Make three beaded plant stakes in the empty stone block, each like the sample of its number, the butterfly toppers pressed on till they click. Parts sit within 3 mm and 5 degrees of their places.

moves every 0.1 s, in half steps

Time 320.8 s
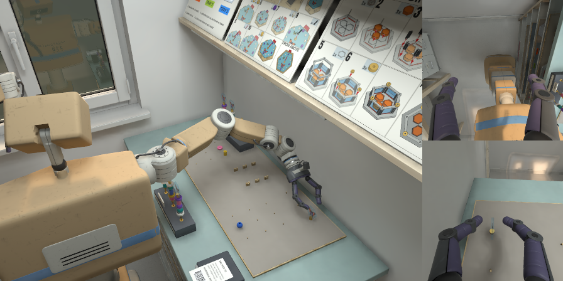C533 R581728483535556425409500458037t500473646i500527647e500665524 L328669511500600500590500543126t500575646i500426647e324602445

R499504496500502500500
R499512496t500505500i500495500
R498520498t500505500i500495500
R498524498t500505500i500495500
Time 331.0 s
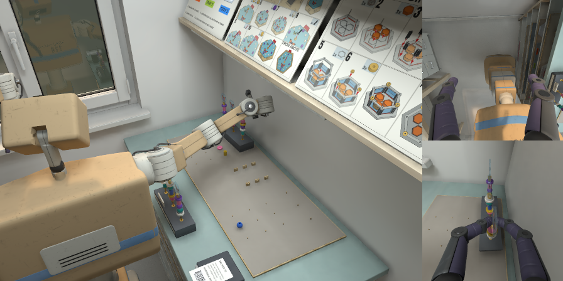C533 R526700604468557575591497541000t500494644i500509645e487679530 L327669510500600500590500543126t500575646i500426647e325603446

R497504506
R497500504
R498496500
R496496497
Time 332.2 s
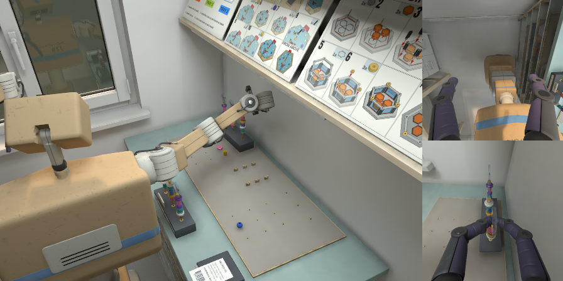C533 R526695605467558575591498541000t500494644i500509645e488677531 L328669511500600500590500543126t500575646i500426647e324602445

R497486495
hold
hold
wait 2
R499500496498500502500t500525484i500461473
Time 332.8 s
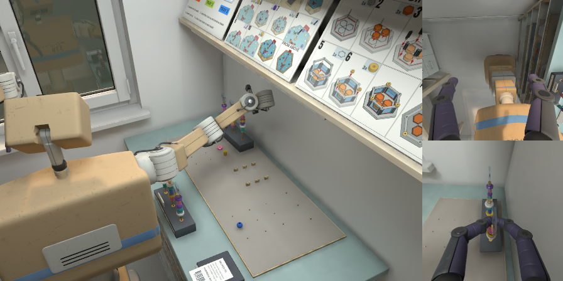C533 R526695605467558574591499542000t500494644i500509645e488676531 L328669511500600500590500543126t500575646i500426647e324602445

R497504495493500503500t500521488i500467479
R497504495491500505500t500518490i500471483
R497504495489500504500t500516492i500474486
R497504493491500505500t500515492i500476487
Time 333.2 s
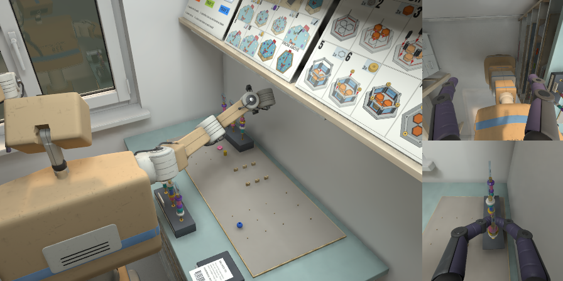C533 R526696605465562571591504542000t500493645i500509646e490675530 L328669511500600500590500543126t500575646i500426647e324602445

R497506493491500505500t500514493i500478489
R497508495493500503500t500513493i500479490
R499508496i500480490
Rt500513494i500481491
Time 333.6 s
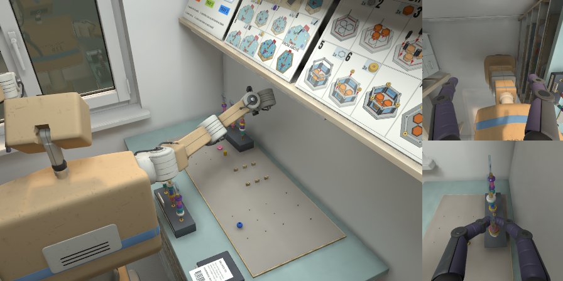C533 R526699605464564568591508541000t500492645i500509646e491674529 L328669511500600500590500543126t500575646i500426647e324602445

hold
Rt500512494i500482491
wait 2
R499496496498500502500i500483492
hold
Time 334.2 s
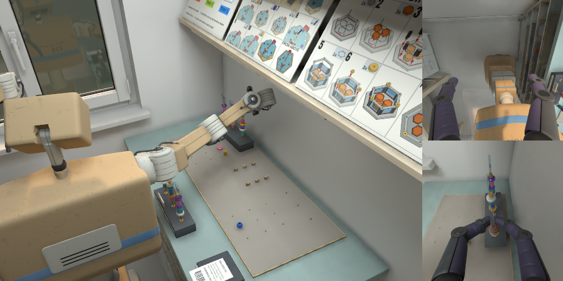C533 R526699605463564567591509541000t500492645i500509646e492673529 L328669511500600500590500543126t500575646i500426647e324603445

R499496496500500502500
R499498496
hold
hold
R497498495
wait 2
Rt500510495i500487494
Rt500503499i500495499
Rt500499500i500501500
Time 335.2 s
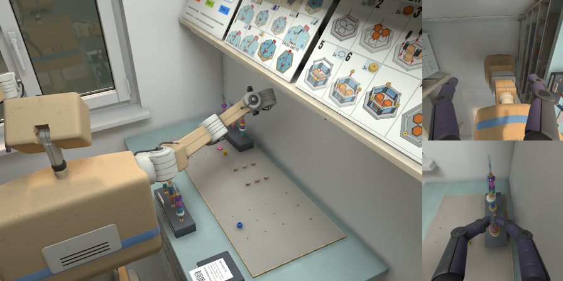C533 R526699605463564568591509541002t500491646i500510646e492673529 L328669511500600500590500543126t500575646i500426647e324603445

Rt500497500i500503500
Rt500495500i500505500
Rt500482500i500517500
Rt500484500i500515500
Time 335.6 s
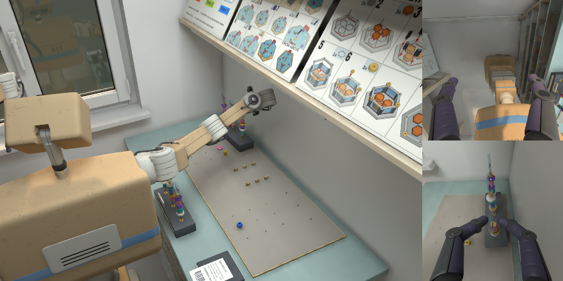C533 R526699605463564567591509541024t500479646i500519646e492673529 L328669511500600500590500543126t500575646i500426647e324603445

Rt500489500i500511500
Rt500497500i500504500
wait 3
R499494496
R499478494
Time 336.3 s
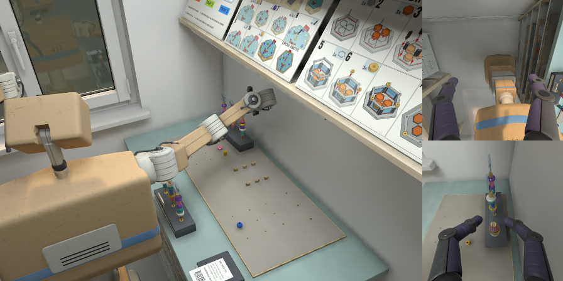C533 R526699605463564567591509541037t500473646i500526646e492673529 L328669511500600500590500543126t500575646i500426647e324602445

R500460490
R503450480
R507450473
R506464477
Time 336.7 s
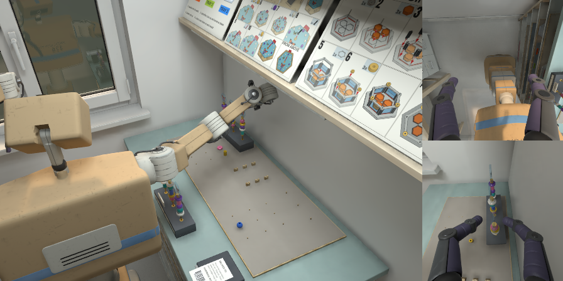C533 R527691602463564567591509541037t500473646i500526646e493670528 L328669511500600500590500543126t500575646i500426647e324602445

R505476485
R502486490
hold
hold
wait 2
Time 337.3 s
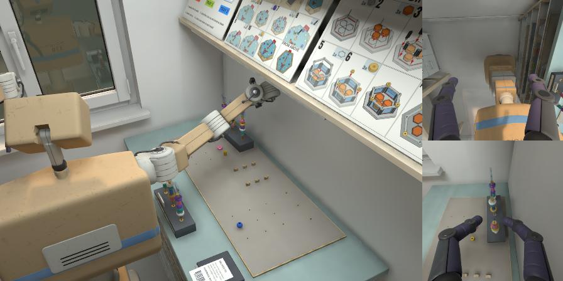C533 R528687600463564567591509541037t500473646i500526646e494668528 L328669511500600500590500543126t500575646i500426647e324603445

B503500500
B511500500
B521500500
B529500500
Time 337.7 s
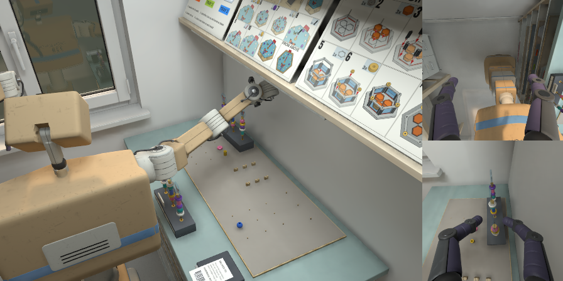C533 R526687604463564568591509541037t500473646i500526646e492668532 L326669515500600500590500543126t500575646i500426647e322603450

B534500500
B534500500
B529500500
B520500500
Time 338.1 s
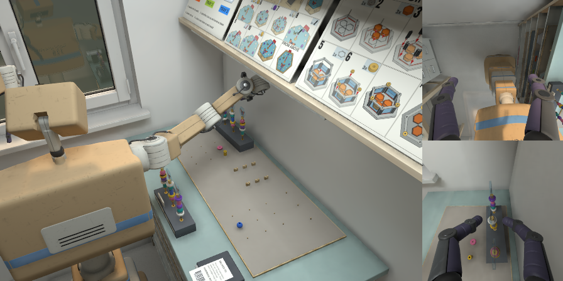C533 R520687616463564567591509541037t500473646i500526646e486668545 L320669527500600499590500543126t500575646i500426647e316602462

B509500500
hold
hold
hold
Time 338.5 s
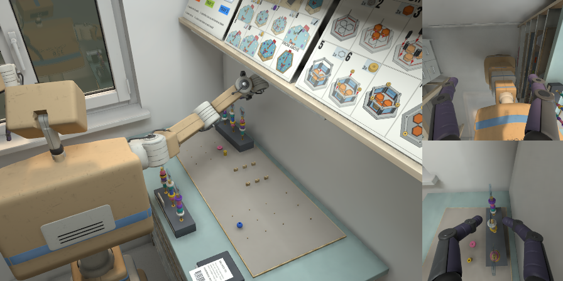C533 R519687618463564568591509541037t500473646i500526646e485669547 L319669529500600500590500543126t500575646i500426647e315602464

hold
hold
hold
hold
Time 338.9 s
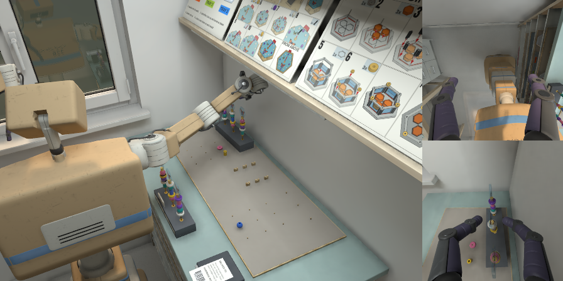C533 R519687619463564567591509541037t500473646i500526646e485668547 L319669530500600500590500543126t500575646i500426647e315602464

hold
hold
R492504501507498497500t500504500i500496500
R487512506511494494500t500505500
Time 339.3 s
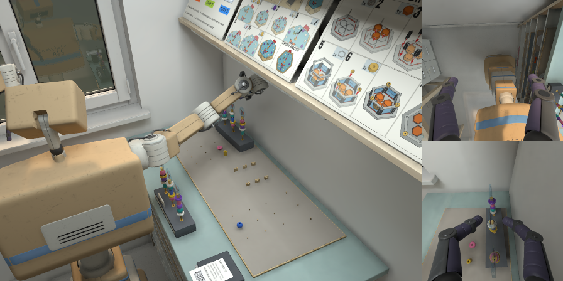C533 R518688619463563568590508542035t500474646i500526646e484670547 L319669530500600500590500543126t500575646i500426647e315602464

R484518509514492492500t500505500i500496500
R482522509515492493500t500505500i500496500
R485530507515492494500t500505500i500496500
R489534504511494496500t500505500i500496500
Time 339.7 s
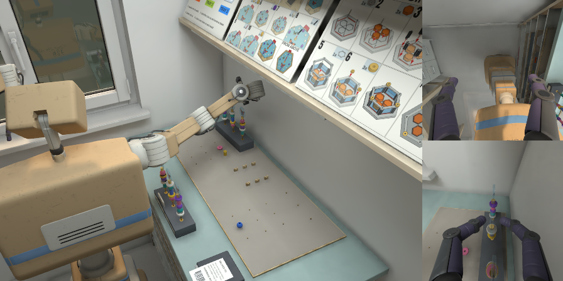C533 R515694622462557573588498548023t500481646i500521646e480676549 L319669530500600500590500543126t500575646i500426647e315602464

R494528501t500505500i500496500
R496518497t500505500i500496500
R499508496t500505500i500496500
Rt500505500i500496500
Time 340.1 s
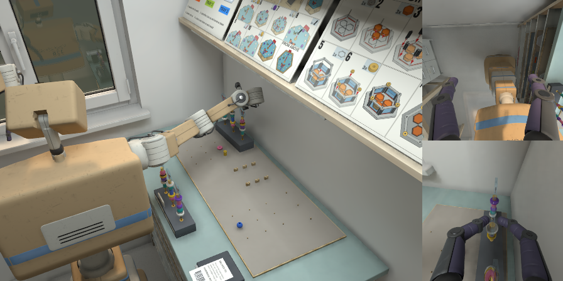C533 R515699623461556573587496549014t500486646i500517646e479678549 L319669530500600500590500543126t500575646i500426647e315602464

Rt500505500i500496500
Rt500505500i500496500
Rt500505500i500496500
Rt500504500i500495500
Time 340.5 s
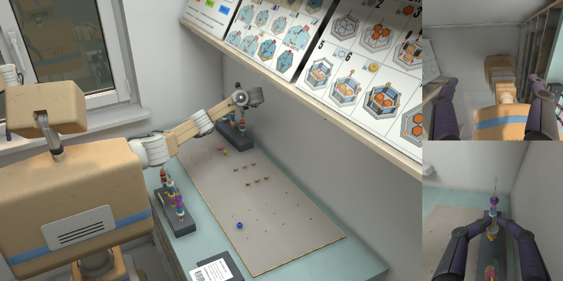C533 R515699623461556573587496549004t500492646i500513647e479678549 L319669530500600500590500543126t500575646i500426647e315602464

Rt500504498i500493497
Rt500508495i500486493
Rt500512493i500481490
hold
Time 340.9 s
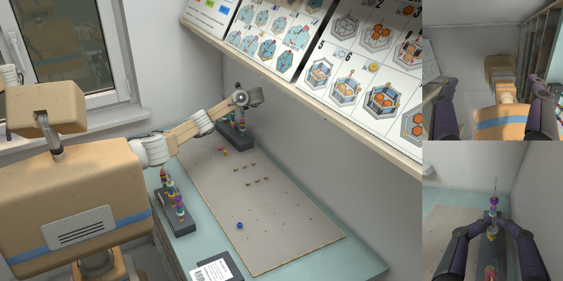C533 R515699623461556573587497549001t500493645i500511646e479678549 L319669530500600500590500543126t500575646i500426647e315602464

Rt500512494i500482492
hold
R499488496498500500500
R498484498496500501500
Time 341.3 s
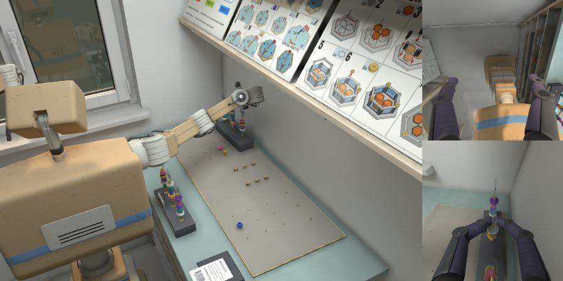C533 R515698623462557573587497549000t500493645i500511646e479678549 L319669530500600500590500543126t500575646i500426647e315602464

R500486498493502503500
R501494496491502505500
R501496494489502504500
R501498496491502505500
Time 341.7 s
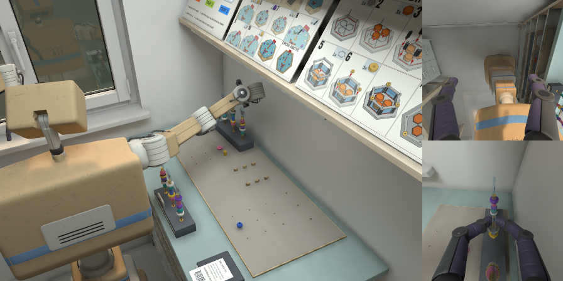C533 R515697623461561569588503547001t500493645i500511646e482675548 L319669530500600500590500543126t500575646i500426647e315602464

R501502496493502503500
R501504496496500501500
R499502496
hold
